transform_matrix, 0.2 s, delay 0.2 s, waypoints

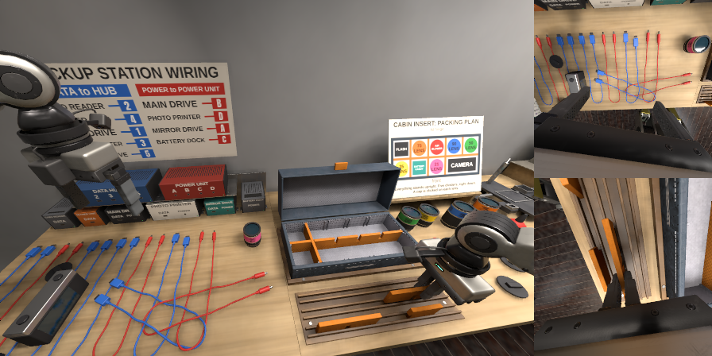R 376 -322 52, 0 0 -100, 96 26 0, 7. L 330 351 273, 0 0 -100, 0 -100 0, 110. Base. Head 9 34. Camera 128 13 506, 82 12 -57, 15 -99 0
right matrix: -0.263 0.965 0.004 0.376 0.965 0.263 -0.002 -0.322 -0.003 0.004 -1.000 0.052; gripper: 0.007
left matrix: 1.000 0.000 0.000 0.330 0.000 -1.000 -0.001 0.351 0.000 0.001 -1.000 0.273; gripper: 0.110
base: 0.000 0.000 0.000
head: 0.149 0.601

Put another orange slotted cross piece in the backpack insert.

right matrix: -0.136 0.991 0.000 0.378 0.991 0.136 -0.003 -0.320 -0.003 0.000 -1.000 0.107; gripper: 0.000
head: 0.147 0.600
